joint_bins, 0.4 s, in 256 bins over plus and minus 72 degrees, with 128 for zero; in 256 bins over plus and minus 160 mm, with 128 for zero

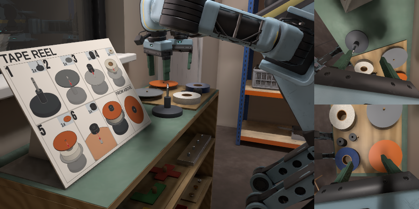R joints 119 40 -79 98 103 -84 140, 523 -130 112, -6 35 -94, 99 15 -1, 82. L joints 142 44 -102 107 -72 85 -63, 491 191 134, -3 -8 -100, 83 -56 2, 82. Torso joints 331. Base. Camera 100 1162 339, 36 -89 -29, -93 -38 1

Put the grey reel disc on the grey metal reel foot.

126 101 125 97 120 132 127 190 120 122 129 112 129 118 144 190 128 128 128 128
